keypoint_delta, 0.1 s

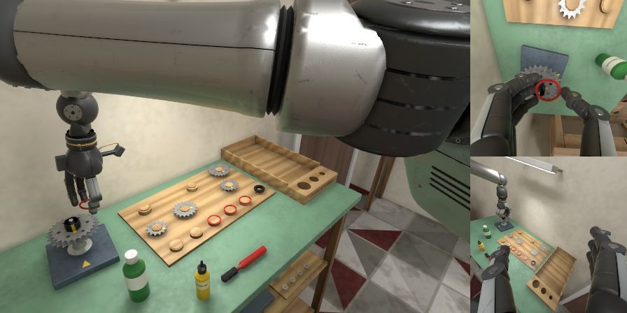R 352 66 749, -92 28 28, 19 -31 93, 126, tips 0 -75 145, 23 74 147, 0 74 147, -23 74 147. L -345 428 529, -10 99 -9, 70 1 -71, 39, tips 0 28 145, 23 -23 146, 0 -28 147, -23 -24 146. Base. Camera 603, 1 49 87, 100 -2 0

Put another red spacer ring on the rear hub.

R500500500499500500499500499 L465517491486499507506499486t500496499i500499500m500505499r500499500 B500500500
